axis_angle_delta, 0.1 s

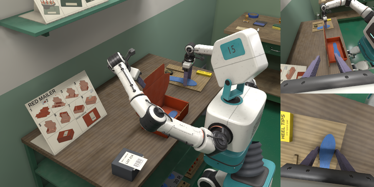R 511 -471 23, 1 0 -100, -12 99 0, 72. L 507 150 325, 2 -64 -76, -100 -3 0, 62. Base. Camera -224 1209 1106, 47 -69 -55, -83 -56 0

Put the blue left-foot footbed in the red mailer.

right position: 0.0 0.0 -0.3; gripper: 6.9
left position: 0.1 0.0 0.0
base: 0.0 0.0 0.0
